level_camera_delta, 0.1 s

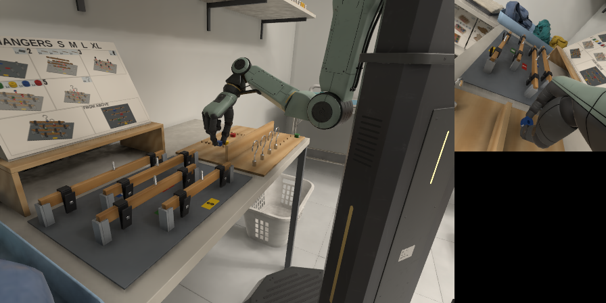R -23 275 840, 0 100 0, -76 0 -65, 6, tips 19 39 149, 21 75 151, 8 53 80, -13 50 71. Base. Camera 346, 1 36 93, 100 -2 0

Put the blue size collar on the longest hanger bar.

R500500500500500500494t501511497i502487496m500500497r500501497 B500500500
